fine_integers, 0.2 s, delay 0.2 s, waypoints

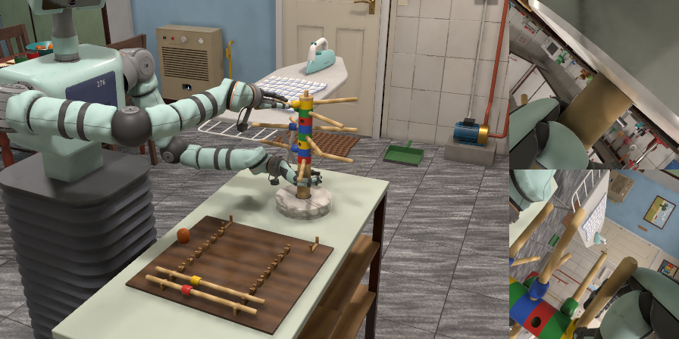R 516 286 1151, 74 59 -33, -63 78 -1, 21, tips 12 23 104, 18 55 105, 4 56 105. L 595 346 917, 89 46 0, -46 89 0, 30, tips 13 -17 104, 18 -60 105, 4 -60 105. Base. Camera 1142 -1078 1657, -42 80 -42, 89 46 -2
51632,28620,115064,-6482,18172,4529,2075,1211,2250,10393,1794,5521,10481,415,5648,10465,59473,34622,91669,-3713,15398,3744,3026,1271,-1732,10423,1790,-6040,10528,367,-5997,10540,0,0,0

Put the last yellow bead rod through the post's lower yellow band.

46248,23973,116785,-6495,18181,4539,2158,1225,2205,10391,1792,5530,10483,454,5670,10455,59467,34683,91679,-3700,15399,3758,2255,1276,-2290,10424,1791,-6221,10527,368,-5217,10541,4,58,0
